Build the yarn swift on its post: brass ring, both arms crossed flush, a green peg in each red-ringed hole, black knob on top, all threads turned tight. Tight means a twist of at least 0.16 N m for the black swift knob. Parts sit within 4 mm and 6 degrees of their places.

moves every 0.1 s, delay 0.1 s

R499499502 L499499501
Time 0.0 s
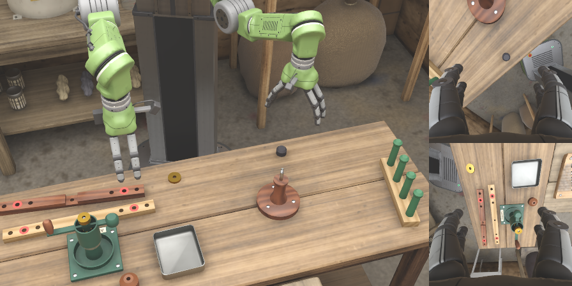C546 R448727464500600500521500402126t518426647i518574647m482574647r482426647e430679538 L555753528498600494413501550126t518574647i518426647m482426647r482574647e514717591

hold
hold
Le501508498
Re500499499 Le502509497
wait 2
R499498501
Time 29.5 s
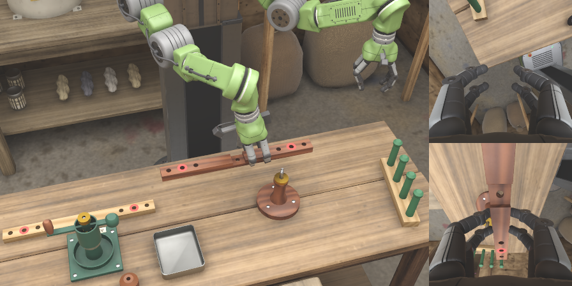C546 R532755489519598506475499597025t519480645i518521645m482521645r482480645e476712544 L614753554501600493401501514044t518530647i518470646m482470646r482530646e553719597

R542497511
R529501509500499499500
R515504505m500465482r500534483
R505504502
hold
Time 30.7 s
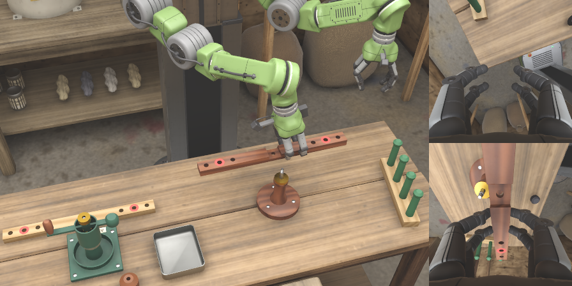C546 R549756493520598506474500597025t519480645i518521645m482521645r482480645e483711543 L614753554500600493401501514044t518530647i518470646m482470646r482530646e553719597

hold
R498499501
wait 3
R502499496
R505499491499500501500
R509501486
R512504483
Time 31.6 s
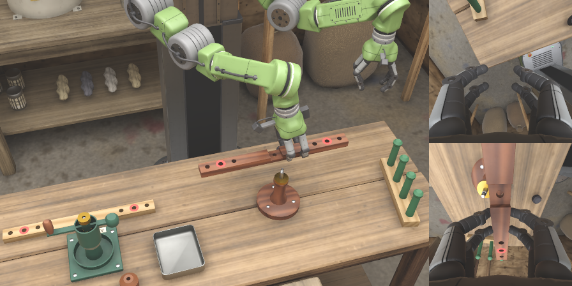C546 R551756490519598505474500596025t519480645i518521645m482521645r482480645e486710540 L614753554500600493401501514044t518530647i518470646m482470646r482530646e553719597

R510507486
R505510492
R500510498
R499507500
hold
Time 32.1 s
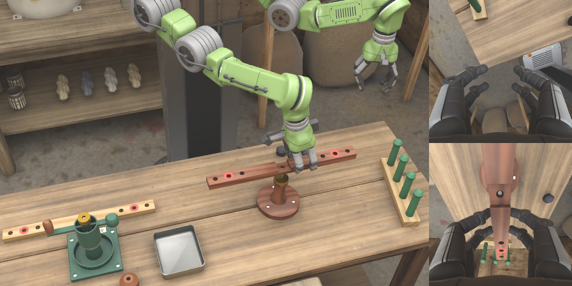C546 R555761485519598505474500597025t519480645i518521645m482521645r482480645e489709537 L614753554500600493401501514044t518530647i518470646m482470646r482530646e553719597

hold
R499499501
hold
hold
hold
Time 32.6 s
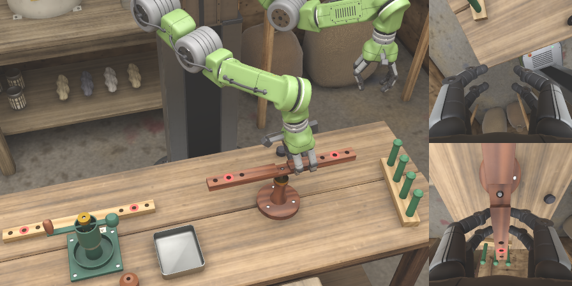C546 R555762485520598505474500597025t519480645i518521645m482521645r482480645e489709537 L614753554500600493401501514044t518530647i518470646m482470646r482530646e553719597

hold
R498500501500500501500
R499503500
R499507500
R499511501
R499512501t500523490i500465482
R499509501
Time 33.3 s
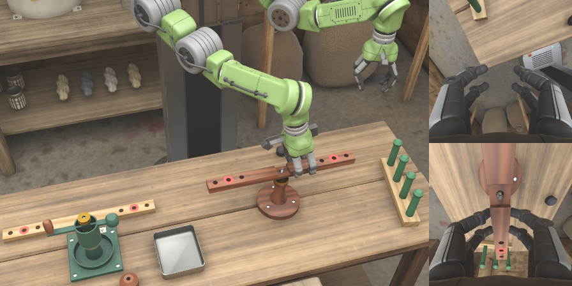C546 R555766485519598505474500597025t519480645i518521645m482521645r482480645e489710537 L614753554500600493401501514044t518530647i518470646m482470646r482530646e553719597

R498506501
R499502501
hold
R499500501
hold
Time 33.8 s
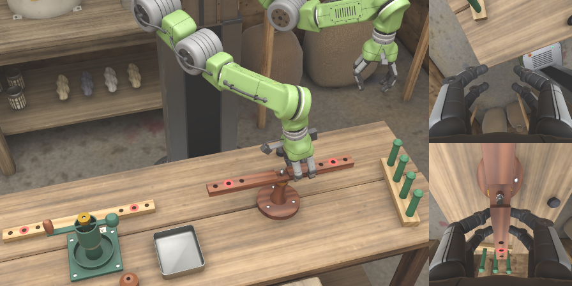C546 R555768485519598505474500597025t519480645i518521645m482521645r482480645e489711537 L614753554500600493401501514044t518530647i518470646m482470646r482530646e553719597

Rt500518493i500473488m500473488r500526489
Rt500506498i500490497m500490497r500509497
Rt500499500i500501500m500501500r500499500
Rt500499500m500501500r500499500
Rt500499500i500502500m500502500r500499500
Rt500498500i500502500m500502500r500499500
Rt500494500i500505500m500505500r500494500
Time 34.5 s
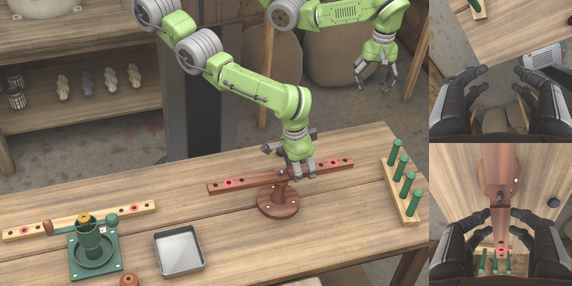C546 R555768485518598505474500597031t519477646i518524646m482524646r482477646e489711537 L614753554500600493401501514044t518530647i518470646m482470646r482530646e553719597

Rt500490500i500509500m500509500r500490500
Ri500508501m500508501
Rt500495501r500495501
hold
R499496500
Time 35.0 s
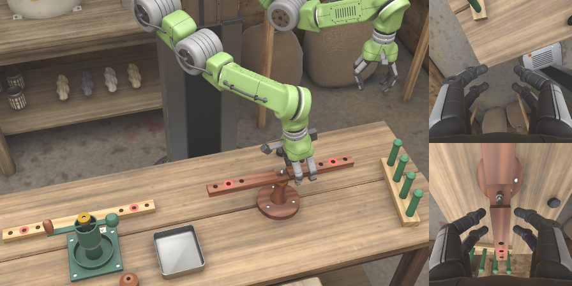C546 R555769485518598505474500597049t519467646i518532647m482532647r482467646e489711537 L614753554500600493401501514044t518530647i518470646m482470646r482530646e553719597

R499491500
R498482500
R496474498500502500500
R489471491499506500500r500499500
R481472484498511500500
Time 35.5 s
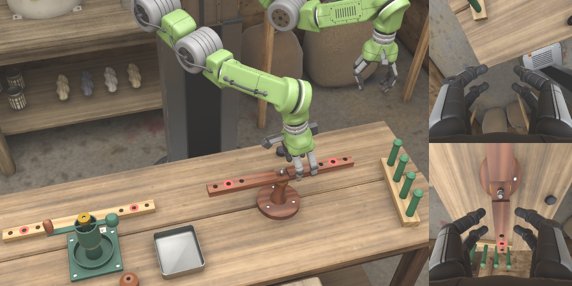C546 R554760484519598504476501597050t519467647i518533647m482533647r482467647e488708536 L614753554500600493401501514044t518530647i518470646m482470646r482530646e553719597

R471476478497518500500
R462480475496523500500
R455487477496527500500
R451491481496529499500
R449494485496530498500
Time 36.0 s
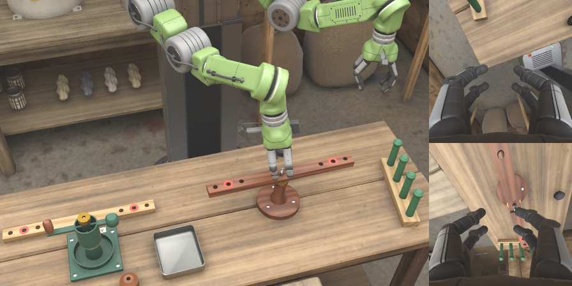C546 R536750472519598490516507599050t519467647i518533647m482533647r482467647e478711538 L614753554500600493401501514044t518530647i518470646m482470646r482530646e553719597

R448497489497530497500
R447499493497530496500
R446501495498530496500
R446502497498530495500
R446503499499530495500
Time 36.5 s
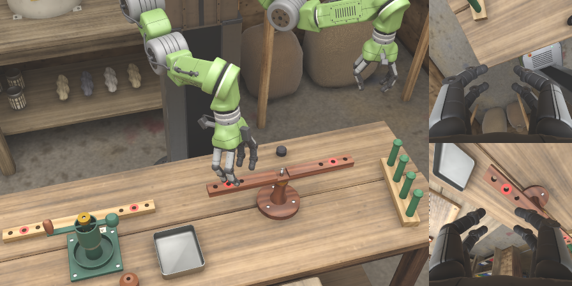C546 R508749466516596475566508574050t519467647i518533647m482533647r482467647e465720546 L614753554500600493401501514044t518530647i518470646m482470646r482530646e553719597

R446504502499530495500
R446504503500529496500
R447505504501529496500
R447506504501529495500
R447506505502529496500e488504512
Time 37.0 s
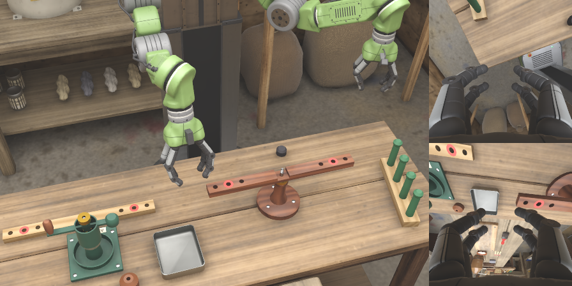C546 R479751467509594467596500528050t519467647i518533647m482533647r482467647e455725556 L614753554500600493401501514044t518530647i518470646m482470646r482530646e553719597

R447506505502529496500e490502509
R447507505503529496500e491502506
R447508505503529497500e492502502
R448509504504529498500e493501498
R448510504504529498500e492500495
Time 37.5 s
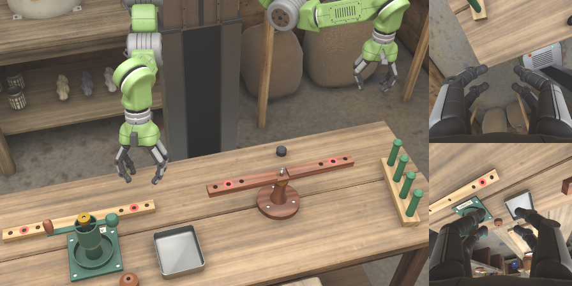C546 R450755469499595469596492474050t519467647i518533647m482533647r482467647e450726558 L614753554500600493401501514044t518530647i518470646m482470646r482530646e553719597

R448511502504529498500
R448512501504529498500
R449514499505529499500
R450516497505529500500
R452519493504528501500
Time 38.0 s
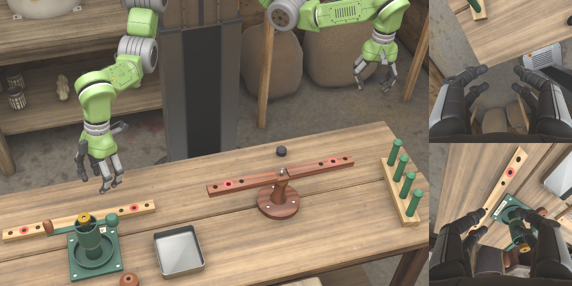C546 R422762469490598481568493427050t519467647i518533647m482533647r482467647e444726551 L614753554500600493401501514044t518530647i518470646m482470646r482530646e553719597

R454523490503527502500
R460529488503525503500
R466533487502521503500
R478532489501514502500
R489529493500507501500
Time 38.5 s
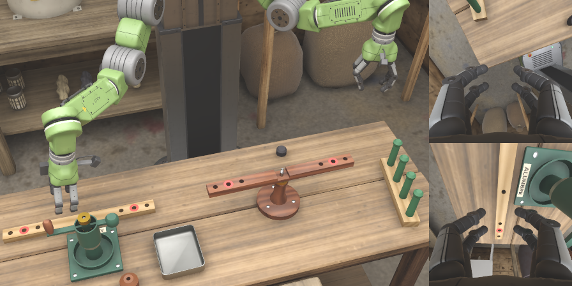C546 R399777464481598494529500404050t519467647i518533647m482533647r482467647e437725539 L614753554501600493401501514044t518530647i518470646m482470646r482530646e553719597

R496520497499503501500
R500511499
R501504500
hold
hold
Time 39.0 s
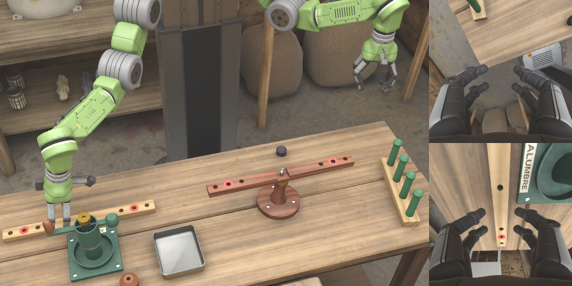C546 R397785462480598495525500403050t519467647i518533647m482533647r482467647e437726538 L614753554501600493401501514044t518530647i518470646m482470646r482530646e553719597

hold
hold
R501499501
R502499501
hold
hold
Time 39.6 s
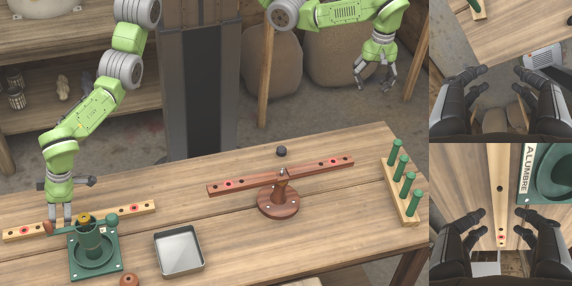C546 R398785462480598495525500403050t519467647i518533647m482533647r482467647e437726538 L614753554501600493401501514044t518530647i518470646m482470646r482530646e553719597

hold
R500504501
R500510501
R500517501501500501500
R501521500
R501518501
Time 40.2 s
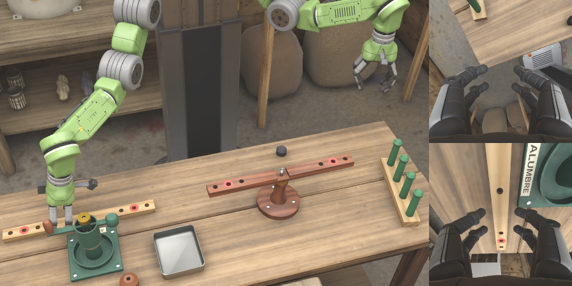C546 R398791462480598496525501403050t519467647i518533647m482533647r482467647e437727537 L614753554501600493401501514044t518530647i518470646m482470646r482530646e553719597

R500511501
R500508502i500504501
Ri500507502
Ri500509502
R500503501i500511502
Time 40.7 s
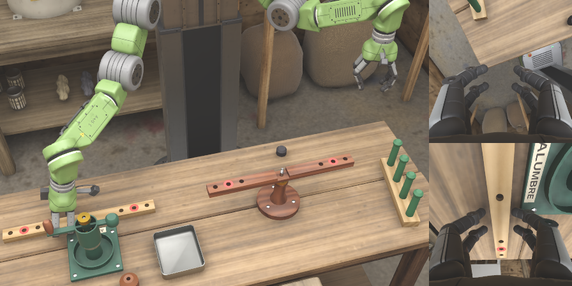C546 R398794462480598495525500403044t519467647i518526645m482533647r482467647e437728537 L614753554500600493401501514044t518530647i518470646m482470646r482530646e553719597

Rt500503500i500503502m500497500r500503500
R500505501501500500500t500509500i500499502m500491500r500509500
R499506501t500512500i500498502m500488500r500512500
R499505501t500508500i500498501m500489500r500511500
Rt500506500i500503501m500495500r500506500
Rt500504499i500497500m500497499r500504499
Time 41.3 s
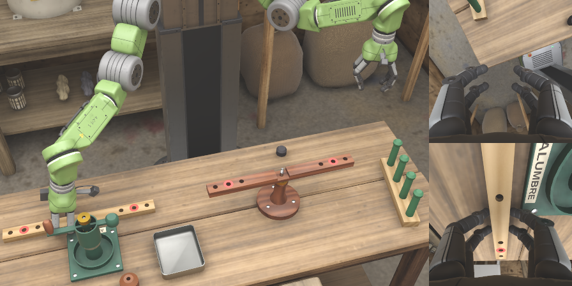C546 R398795462480598495525501403031t519476647i518523646m482522647r482477647e437727537 L614753554500600493401501514044t518530647i518470646m482470646r482530646e553719597

Rt500512496i500485495m500485494r500516494
Rt500519492i500474489m500474488r500527488
Rt500522491i500470487m500470486r500532485
Rt500523491i500469486m500468485r500533484
Rt500524489i500466484m500466483r500535482
R500499501
R500494502i500467484
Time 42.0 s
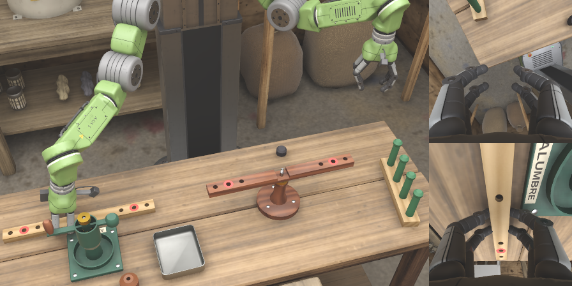C546 R398795462480598496525501403025t519479646i518520645m482520646r482479646e437727537 L614753554501600493401501514044t518530647i518470646m482470646r482530646e553719597

R502485503499499500500t500521491i500470486m500470486r500532485
R506478508500498500500t500516494i500476491m500476490r500525490
R516475519501494500500i500476490
R527474529501491499500t500518493i500474489m500474489r500527488
R535475532501488498500t500520492i500470486m500470486r500531486
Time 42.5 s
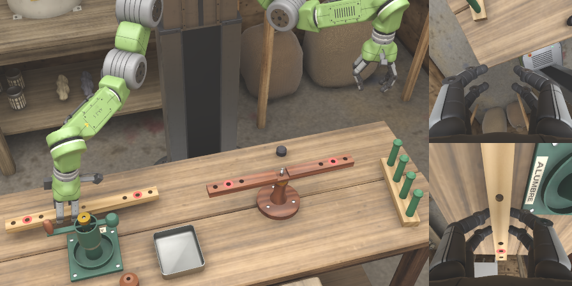C546 R404785469481598494533501406026t519479646i518521646m482520646r482478646e441730546 L614753554501600493401502514044t518530647i518470646m482470646r482530646e553719597

R540476531501486498500t500523490i500467484m500467484r500534484
R543478528502485499500t500524490i500466483m500466483r500535483
R545479525502485499500
R548480522502484498500
R550481519502483498500
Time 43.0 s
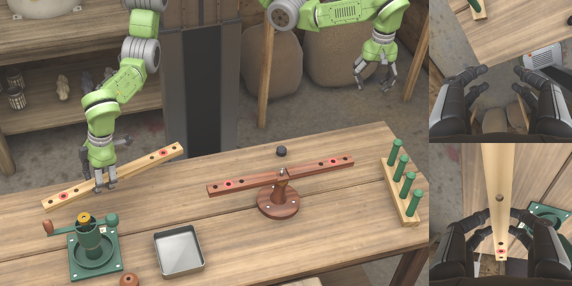C546 R428773483485598491558502418025t519479646i518520645m482520646r482479646e449731563 L614753554501600493401501514044t518530647i518470646m482470646r482530646e553719597

R551481515502483498500t500523490i500467484m500467484r500534484
R552482512501483498500e505490511 Le500501500
R553483508501482498500
R554484505501482498500
R554485502501482498500
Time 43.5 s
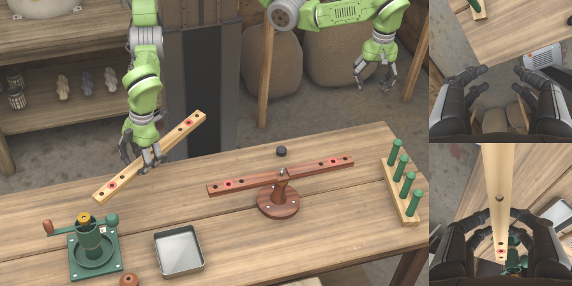C546 R456764489490599488581501441025t519479646i518520645m482520646r482479646e452727568 L614753554500600493401501514044t518530647i518470646m482470646r482530646e553719597

R554486500500482498500
R555486497500482498500
R554487495500482499500
R555487492500482499500
R554489491499482499500
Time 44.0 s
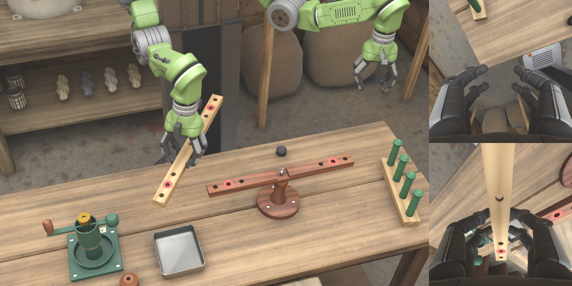C546 R485757486495599486595501470025t519479646i518520645m482520646r482479646e458724560 L614753554501600493401501514044t518530647i518470646m482470646r482530646e553719596

R553490489499482498500
R554491488499482499500
R554493486498482499500
R553494485498483499500
R553496484498483499500
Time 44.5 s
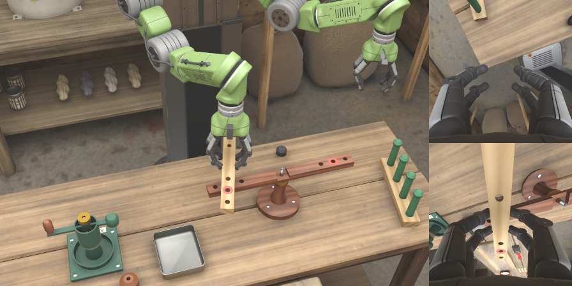C546 R514754479500598483600500502025t519479646i518520645m482520646r482479646e471720548 L614753554501600493401501514044t518530647i518470646m482470646r482530646e553719597

R552499484498483499500
R546503486498485499500
R536506489498488499500
R522507493498492499500
R510506497499496499500
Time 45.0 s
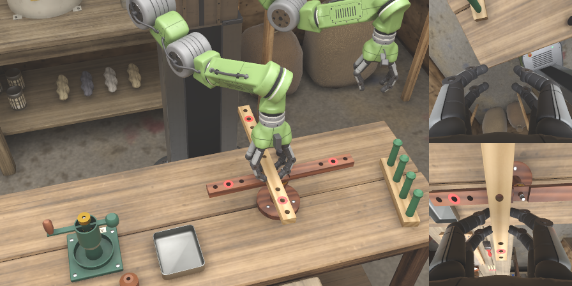C546 R536756472504598480597501526025t519479646i518520645m482520646r482479646e483715539 L614753554500600493401501514044t518530647i518470646m482470646r482530646e553719597

hold
hold
R499499501
hold
hold
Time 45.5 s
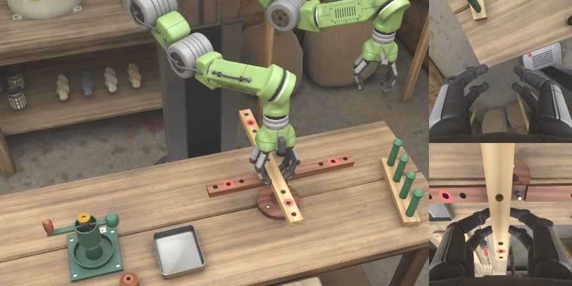C546 R537757471505598480596501527025t519479646i518520645m482520646r482479646e484716539 L614753554500600493401501514044t518530647i518470646m482470646r482530646e553719597

hold
hold
R498499501t500522490i500467483m500468484r500533484
R497499501
R496499501
hold
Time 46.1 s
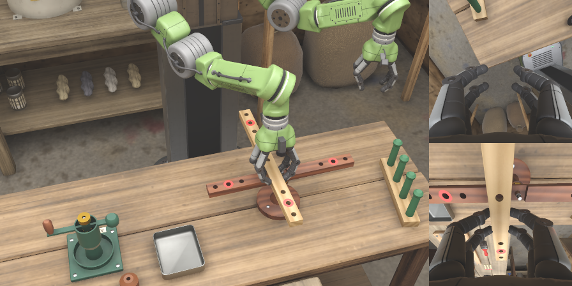C546 R536757472505598480596501527025t519479646i518520645m482520646r482479646e483716539 L614753554500600493401501514044t518530647i518470646m482470646r482530646e553719597

hold
Rt500523490i500466482m500467484r500534484
hold
R501499501
R505499500
R511498499501500500500
R518498499
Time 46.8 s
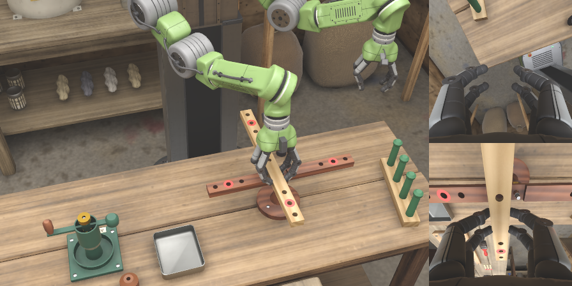C546 R539757471505598481596501527025t519479646i518520645m482520646r482479646e485715538 L614753554500600493401501514044t518530647i518470646m482470646r482530646e553719597

R520500498501500500500
R516505499
R509509500
R502512501500500500500
R499512501
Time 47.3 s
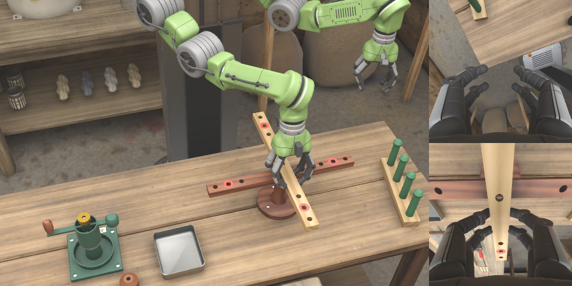C546 R547761470504598482596501527025t519479646i518520645m482520646r482479646e490713536 L614753554500600493401501514044t518530647i518470646m482470646r482530646e553719597

R498509501
R499505501
hold
R499500501
hold
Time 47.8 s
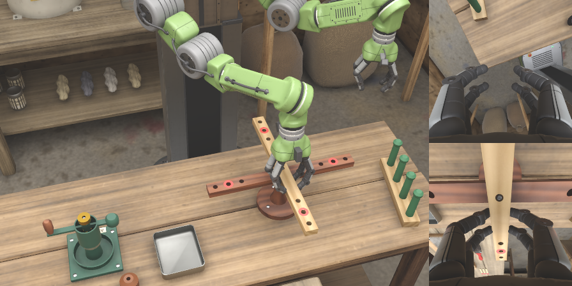C546 R547764470504598481596501527025t519479646i518520645m482520646r482479646e490714536 L614753554500600493401501514044t518530647i518470646m482470646r482530646e553719597

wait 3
R499500501
R499505501
R499508501
R498508501
R498506501
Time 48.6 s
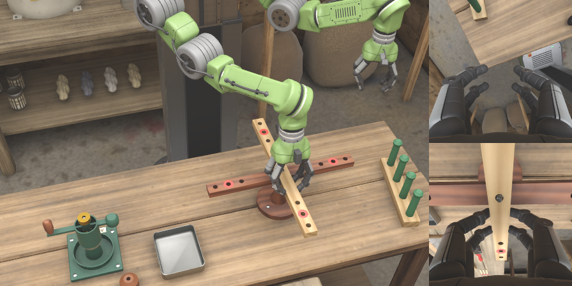C546 R547767470504598482596501527025t519479646i518520645m482520646r482479646e490715537 L614753554500600493401501514044t518530647i518470646m482470646r482530646e553719597

R498503501
R499500501
hold
hold
hold
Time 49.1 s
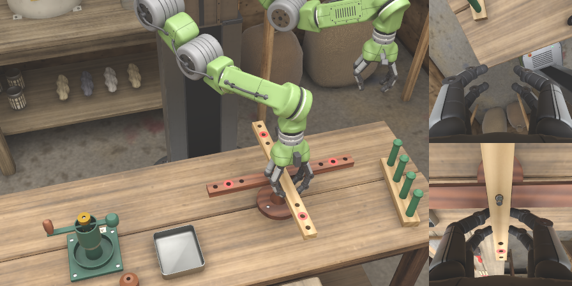C546 R547768470504598481596501527025t519479646i518520645m482520646r482479646e489715537 L614753554500600493401501514044t518530647i518470646m482470646r482530646e553719597

hold
hold
R499499501
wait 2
Rt500512496i500481493m500483494r500518494
Rt500501500i500499500m500499500r500501500
Rt500499500i500501500m500501500r500499500
Rt500499500i500501500m500501500r500499500
Rt500498500i500501500m500501500r500499500
Rt500498500i500502500m500502500r500498500
Rt500491500i500510500m500510500r500491500
Rt500489500i500512500m500513500r500488500
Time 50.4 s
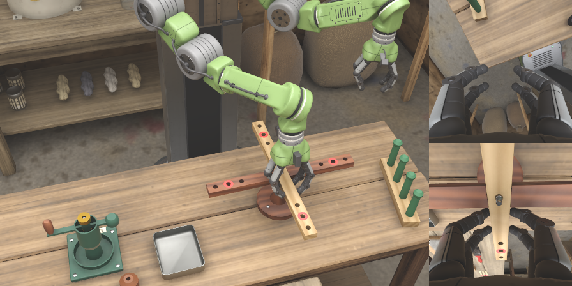C546 R547768470504598482596501527033t519475646i518524646m482523646r482475647e490715536 L614753554500600493401501514044t518530647i518470646m482470646r482530646e553719597

Rt500491500m500511500r500491500
Rm500506500r500495500
hold
hold
R499497500 L499499500500502499500
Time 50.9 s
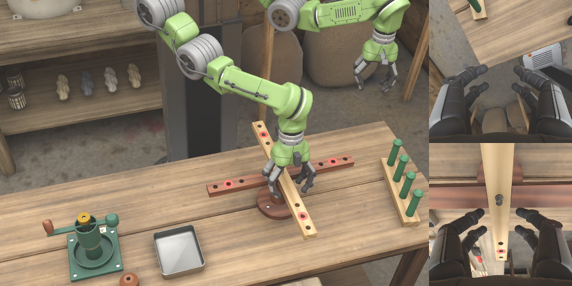C546 R547768470504598482596501527054t519465646i518535646m482535646r482465647e490715536 L614753554500600493401501514044t518530647i518470646m482470646r482530646e553719597

R499494501i500501501e501500499 L500499497499506498500e499498500
R499488501 L501500493498513497500
R498480501 L501500490497521495500
R492475503499501498500 L502499486496528493500
R482475508498503495500 L503500483497532492500
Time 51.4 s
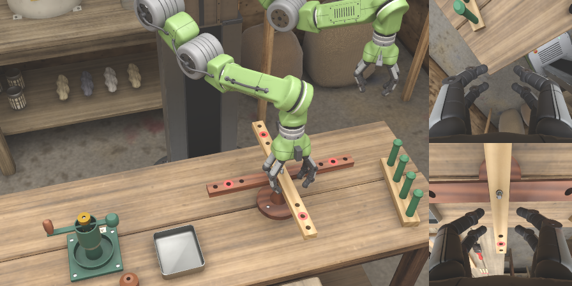C546 R546761471505598481597500526055t519465646i518536647m482535646r482465647e489714537 L615754549505599489410509543044t518530647i518470646m482470646r482530646e553720597

R471478513497504492500 L504500482498534491500
R460482517497506491500 L504500482498535491500
R453487520497507491500 L503500482499535491500
R451491521498508492500 L504500481499534491500
R450494521499508494500 L504501481500534492500
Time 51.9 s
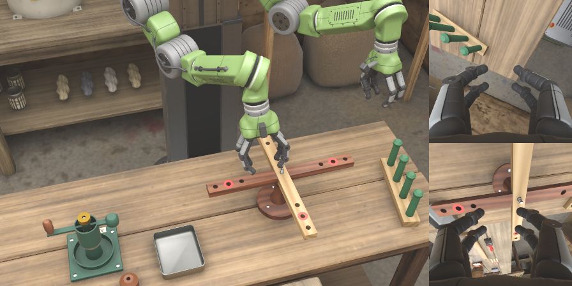C546 R525752480518595474598485516055t519465646i518536647m482535646r482465647e470725551 L618754539511598481457522588044t518530647i518470646m482470646r482530646e555721594

R451496520500509497500 L505501481501534492500
R451497521500509499500 L505501481501535491500
R451498521500509500500 L505501481501535491500
R450498521500509501500 L505501482501535492500
R450499521501509503500e488502517 L505501482501534492500e507494492
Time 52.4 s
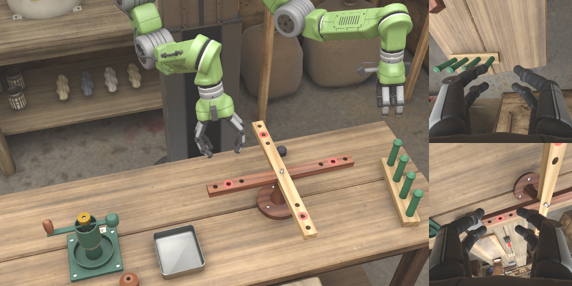C546 R499750490517594470598482500055t519465646i518536647m482535646r482465647e455729567 L621755528511596476522521595044t518530647i518470646m482470646r482530646e559720590

R451499521501509503500 L505502481501534491500
R451500521500510502500 L505502481501535491500
R454500520499509502500 L505502481500535491500
R461500517499507501500 L505503482499535491500
R472500513500505501500 L505505482499534491500
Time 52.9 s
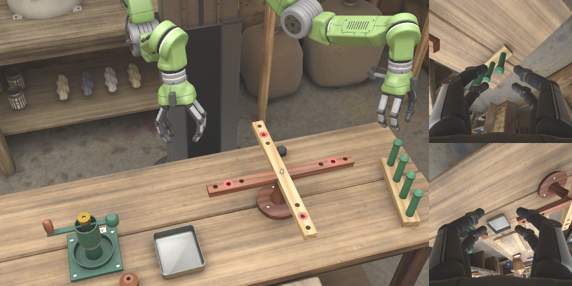C546 R475749500511594467598484485055t519465646i518536647m482535646r482465647e448731583 L624757517509595470578511562044t518530647i518470646m482470646r482530646e563718585

R482501508500504501500 L505508482499534490500
R491501504 L504513484498529491500
L503519489498520494500
L502523495499511496500
L500524499
